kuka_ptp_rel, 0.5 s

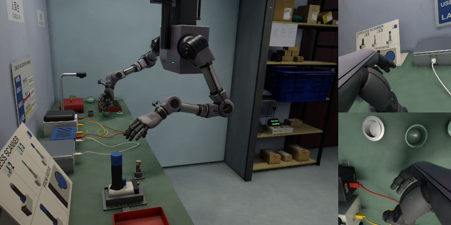R joints -28 67 117 77 -45 148, 407 -384 120, 62 71 -32, -23 -22 -95, 46, tips 15 17 125, 23 78 126, 5 78 126, -11 40 66, -27 38 59. L joints -31 11 133 -9 -45 46, 378 307 139, 42 -20 -88, -84 -46 -30, 96, tips 15 12 123, 26 -105 124, 5 -106 125, -16 -106 122, -40 -102 103. Torso joints 509. Base. Camera 726 1392 569, -41 -87 -27, -91 42 3

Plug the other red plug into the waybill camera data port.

R: PTP_REL {A1 -2.25, A2 2.37, A3 0.93, A4 0.31, A5 2.84, A6 1.08}
R: GRIP(56.8)
R: SET_thumb({thumb_x 0.0, thumb_y -1.7, thumb_z 0.0})
R: SET_index({index_x 0.2, index_y 1.7, index_z 0.0})
R: SET_middle({middle_x 0.0, middle_y 1.7, middle_z 0.0})
L: PTP_REL {A1 -0.07, A2 -0.25, A3 0.03, A4 -0.01, A5 0.04, A6 -0.21}
